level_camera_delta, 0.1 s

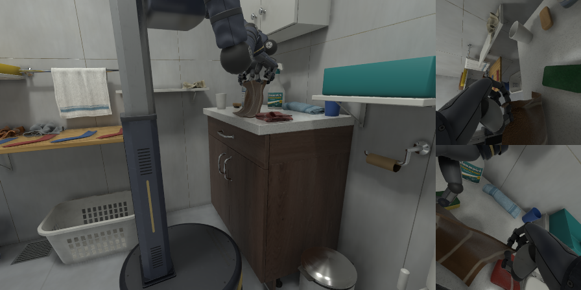R 206 -3 992, -10 99 -3, 94 11 33, 0, tips 17 35 107, 20 50 107, 7 45 62, -10 43 56, -22 42 51. L 134 -4 1163, -30 89 -34, 76 1 -66, 0, tips 16 -39 106, 21 -53 107, 7 -45 62, -10 -43 56, -22 -42 51. Base. Camera 1000, -1 26 97, 100 3 0

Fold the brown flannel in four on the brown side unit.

R510508500500500499501t501511494i501491494m500500501r500500500l501499500 L511508501503506494501t503491494i499507496m500500501r500500500l500500500 B500500500
